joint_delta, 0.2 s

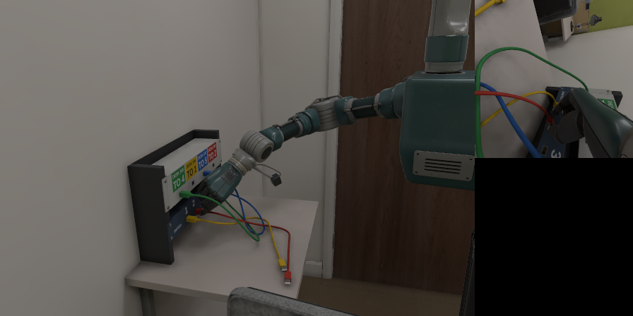R joints 75 20 -92 96 52 -35 -28, 570 162 85, 67 13 -73, -21 98 -2, 2, tips 16 34 124, 16 57 125, 7 45 63, -10 43 56, -22 42 50. Torso joints 718. Base. Camera 36 881 503, 49 -82 -30, -87 -50 -4

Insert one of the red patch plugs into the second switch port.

R515495486478522518488498t503535482i508464478m500500500r500499500l500500500 B500500500
